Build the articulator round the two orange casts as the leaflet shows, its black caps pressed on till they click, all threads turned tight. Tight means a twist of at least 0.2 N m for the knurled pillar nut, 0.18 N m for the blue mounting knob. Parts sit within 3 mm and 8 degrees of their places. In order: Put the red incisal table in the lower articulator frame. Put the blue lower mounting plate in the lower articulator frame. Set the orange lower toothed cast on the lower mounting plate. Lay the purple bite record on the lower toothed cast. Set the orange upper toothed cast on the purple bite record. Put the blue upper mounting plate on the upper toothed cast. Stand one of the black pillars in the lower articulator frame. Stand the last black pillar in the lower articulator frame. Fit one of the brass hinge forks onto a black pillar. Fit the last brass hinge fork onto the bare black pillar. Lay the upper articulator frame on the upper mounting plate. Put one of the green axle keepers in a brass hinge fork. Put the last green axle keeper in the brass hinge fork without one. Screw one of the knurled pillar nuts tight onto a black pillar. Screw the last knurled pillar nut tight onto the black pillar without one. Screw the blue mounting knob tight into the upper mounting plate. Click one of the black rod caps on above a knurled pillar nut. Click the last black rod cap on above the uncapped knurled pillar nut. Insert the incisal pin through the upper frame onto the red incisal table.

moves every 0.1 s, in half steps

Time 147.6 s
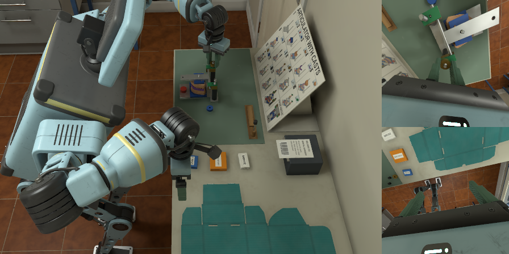C552 R491739391500600500504500400110e430686344 L516781546500600499416501554023e460725599

L500500500500610500500
L502500499501608502500
L502500499501610502500e503500498
L502500499500610500500
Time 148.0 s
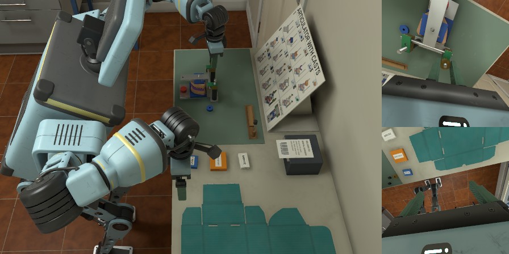C552 R491739391500600500504500400110e430686344 L516781546499600499482500598023e460726599

L502500499500610500500
L501500497500610500500e503504498
L501500497500610500500
L501500497500608500500
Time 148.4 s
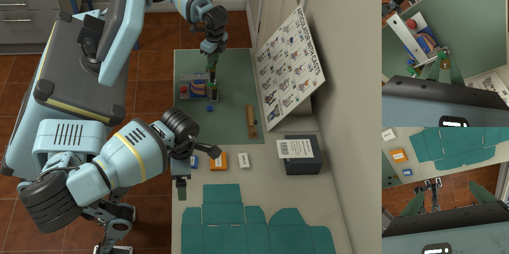C552 R491739391500600500504500400110e430685344 L516781546499600500560500580023e461727599

L501500497500608500500e500500500
L501500497500610500500
L500500496501610502500
L500500496501610502500e502502499
